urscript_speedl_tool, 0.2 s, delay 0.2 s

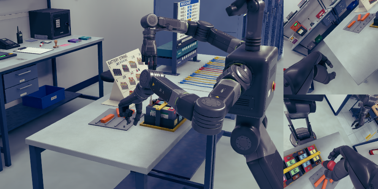R 54 483 1918, -1 95 31, 3 31 -95, 38, tips 15 20 124, 24 73 125, 7 73 125, -10 40 66, -21 39 59. L -37 591 1451, 0 100 0, 81 0 -58, 6, tips 16 -32 124, 16 -62 126, 6 -43 74, -10 -40 66, -22 -39 59. Base. Camera 792, 0 31 95, 100 0 0

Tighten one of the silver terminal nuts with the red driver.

speedl(in_tool([0.001, -0.004, 0.003, 0.02, -0.64, -1.98]), a=5) # right
rq_move(156) # right
set_thumb([0.000, 0.000, 0.000]) # right
set_index([0.000, 0.000, 0.000]) # right
set_middle([0.000, 0.000, 0.000]) # right
set_ring([0.000, 0.000, 0.000]) # right
set_little([0.000, 0.000, 0.000]) # right
speedl(in_tool([0.000, -0.002, 0.001, 0.00, 0.00, 0.00]), a=5) # left
rq_move(239) # left
set_thumb([0.000, 0.000, 0.000]) # left
set_index([0.000, 0.000, 0.000]) # left
set_middle([0.000, 0.000, 0.000]) # left
set_ring([0.000, 0.000, 0.000]) # left
set_little([0.000, 0.000, 0.000]) # left
set_base([0.000, 0.000, 0.00])
